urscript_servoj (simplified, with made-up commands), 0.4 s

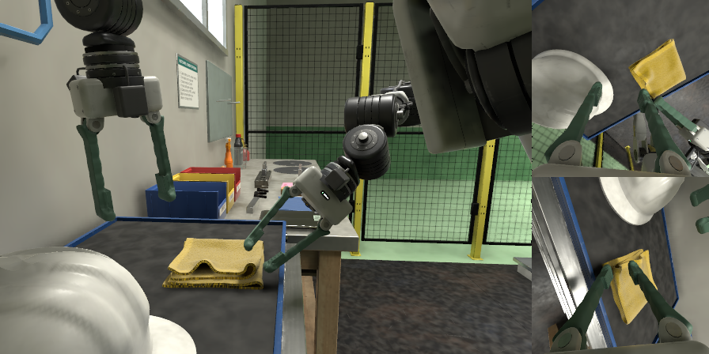R joints 115 -10 -97 103 -44 -37 -129, 425 289 1015, 31 70 -65, 55 42 72, 32. L joints 9 135 11 112 -51 36 -37, 487 463 1123, 3 -12 -99, 7 -99 12, 72. Torso joints 448. Camera 29 622 1238, 74 -64 -18, -65 -76 0
right: servoj([2.0122, -0.1698, -1.6864, 1.8046, -0.7693, -0.6467, -2.2476])
right: rq_move(189)
left: servoj([0.1595, 2.3608, 0.1906, 1.9613, -0.8916, 0.6369, -0.6467])
left: rq_move(106)
set_torso([0.448])

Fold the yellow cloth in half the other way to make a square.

right: servoj([1.9480, -0.1682, -1.6891, 1.7484, -0.7202, -0.6510, -2.3504])
right: rq_move(231)
left: servoj([0.1571, 2.3611, 0.1904, 1.9598, -0.8912, 0.6374, -0.6475])
